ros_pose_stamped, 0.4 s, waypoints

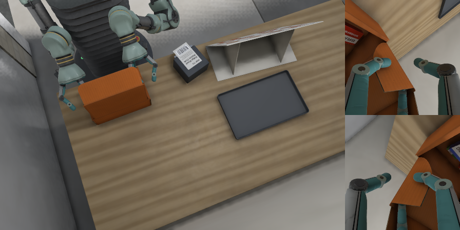R 546 -167 989, 81 -5 -58, -5 99 -16, 53, tips 0 -35 147, 30 17 147, -30 16 147. L 549 81 988, 81 3 -58, 8 98 16, 53, tips 0 35 146, 30 -18 147, -30 -17 147. Base. Camera 952 4 1956, -24 12 -96, 38 92 2
right_pose: {position: {x: 0.5460, y: -0.1673, z: 0.9887}, orientation: {x: -0.060, y: 0.887, z: -0.060, w: 0.454}}
right_gripper: {position: 0.0532}
right_thumb: {thumb_x: 0.0000, thumb_y: -0.0349, thumb_z: 0.1466}
right_index: {index_x: 0.0301, index_y: 0.0168, index_z: 0.1470}
right_middle: {middle_x: -0.0304, middle_y: 0.0161, middle_z: 0.1467}
left_pose: {position: {x: 0.5489, y: 0.0805, z: 0.9882}, orientation: {x: 0.070, y: 0.886, z: 0.054, w: 0.455}}
left_gripper: {position: 0.0534}
left_thumb: {thumb_x: 0.0000, thumb_y: 0.0347, thumb_z: 0.1464}
left_index: {index_x: 0.0300, index_y: -0.0177, index_z: 0.1466}
left_middle: {middle_x: -0.0300, middle_y: -0.0173, middle_z: 0.1469}
base: {forward: 0.0000, left: 0.0000, turn_left: 0.000}

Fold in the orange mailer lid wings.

right_pose: {position: {x: 0.5490, y: -0.1706, z: 0.9892}, orientation: {x: -0.127, y: 0.881, z: -0.051, w: 0.453}}
right_gripper: {position: 0.0551}
right_index: {index_x: 0.0299, index_y: 0.0202, index_z: 0.1460}
right_middle: {middle_x: -0.0316, middle_y: 0.0168, middle_z: 0.1467}
left_pose: {position: {x: 0.5517, y: 0.0832, z: 0.9881}, orientation: {x: 0.136, y: 0.878, z: 0.046, w: 0.456}}
left_gripper: {position: 0.0541}
left_thumb: {thumb_x: 0.0000, thumb_y: 0.0349, thumb_z: 0.1470}
left_index: {index_x: 0.0301, index_y: -0.0200, index_z: 0.1466}
left_middle: {middle_x: -0.0300, middle_y: -0.0177, middle_z: 0.1468}
